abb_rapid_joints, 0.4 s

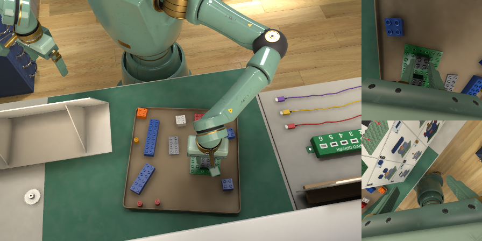R joints 133 13 -100 94 -95 103 -134, 475 -5 218, 0 0 -100, 0 -100 0, 110. L joints 125 87 -118 99 120 -98 68, 443 524 47, 1 0 -100, 44 -90 1, 30. Torso joints 199. Base. Camera 790 671 978, -40 -27 -88, -52 86 -2
T_ROB_R: MoveAbsJ [133.0,12.6,-99.6,93.9,-95.1,103.3,-134.4], vmax, fine, tool0;
T_ROB_R: g_MoveTo 110.0;
T_ROB_L: MoveAbsJ [125.2,87.3,-117.9,98.9,119.6,-97.9,67.5], vmax, fine, tool0;
T_ROB_L: g_MoveTo 29.5;
Set_torso [198.8];
Set_base [0.0,0.0,0.0];

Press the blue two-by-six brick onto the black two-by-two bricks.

T_ROB_R: MoveAbsJ [132.8,12.6,-99.7,93.8,-95.1,103.2,-134.4], vmax, fine, tool0;
T_ROB_L: MoveAbsJ [128.6,77.3,-123.0,97.0,122.4,-94.7,65.8], vmax, fine, tool0;
Set_base [-0.1,0.0,0.0];
